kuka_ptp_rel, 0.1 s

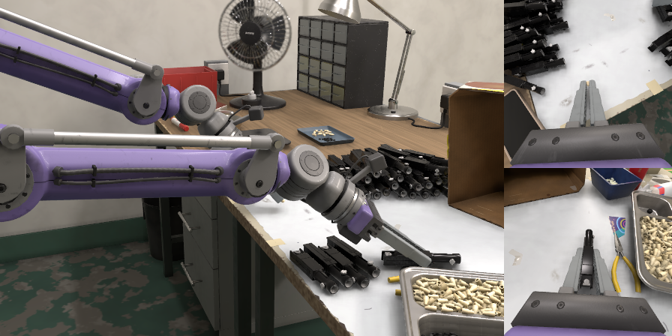R joints -6 65 88 137 -35 53, 846 -176 758, 76 -31 -58, -37 -93 0, 19. L joints -1 39 103 22 41 147, 722 110 773, 61 -25 -75, -38 -92 0, 5. Torso joints 165. Camera 322 -815 1172, 33 89 -32, 94 -35 0

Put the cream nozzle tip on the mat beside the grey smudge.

R: PTP_REL {A1 -0.03, A2 0.50, A3 -0.35, A4 0.00, A5 -0.03, A6 0.01}
R: GRIP(0.4)
L: PTP_REL {A1 -0.03, A2 0.48, A3 0.24, A4 -0.04, A5 0.01, A6 0.06}
L: GRIP(0.0)
